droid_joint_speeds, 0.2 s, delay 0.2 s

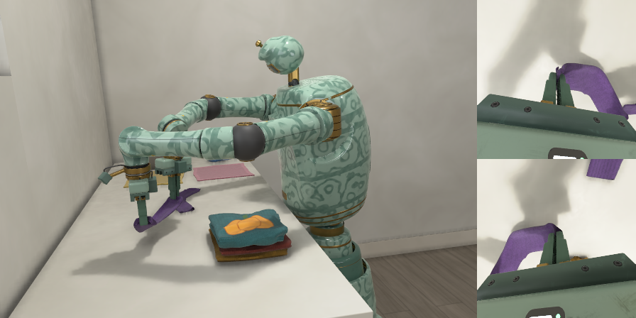R joints 110 -12 -104 58 -106 93 -88, 543 111 904, 7 4 -100, -78 -62 -7, 3. L joints 101 40 -88 67 -124 108 -4, 625 310 904, 1 -4 -100, 7 -100 4, 4. Torso joints 239. Base. Camera 505 1372 1282, -13 -97 -22, -99 15 -6

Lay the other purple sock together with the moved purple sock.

[0.06, 0.44, -0.02, 0.58, -0.03, -0.08, 0.10, 1.00, -0.04, -0.10, 0.05, 0.24, -0.04, 0.01, 0.41, 0.94, 0.000, 0.000, 0.000, 0.00]
